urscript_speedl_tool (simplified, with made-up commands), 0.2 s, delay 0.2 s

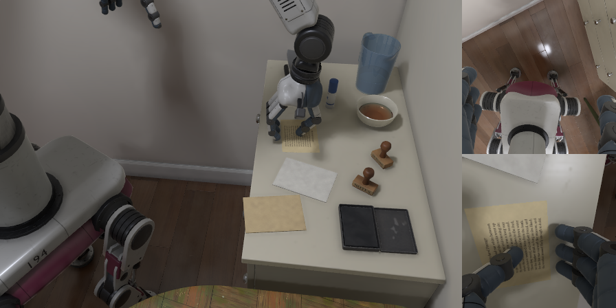R 115 673 729, -14 99 0, -99 -14 5, 35, tips 0 -27 144, 23 26 146, 0 26 146, -23 26 146. L -246 501 959, 0 100 0, 81 0 -59, 126, tips 0 76 145, 23 -74 147, 0 -74 147, -23 -74 147. Camera 694, -2 72 70, 100 3 0

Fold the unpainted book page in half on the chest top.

right: speedl(in_tool([-0.008, 0.099, 0.014, 0.00, -0.02, 0.10]), a=5)
right: rq_move(180)
right: set_thumb([0.000, 0.000, 0.000])
right: set_index([0.000, 0.000, 0.000])
right: set_middle([0.000, 0.000, 0.000])
right: set_ring([0.000, 0.000, 0.000])
left: speedl(in_tool([0.000, 0.000, 0.000, 0.00, 0.00, 0.00]), a=5)
left: rq_move(0)
left: set_thumb([0.000, 0.000, 0.000])
left: set_index([0.000, 0.000, 0.000])
left: set_middle([0.000, 0.000, 0.000])
left: set_ring([0.000, 0.000, 0.000])
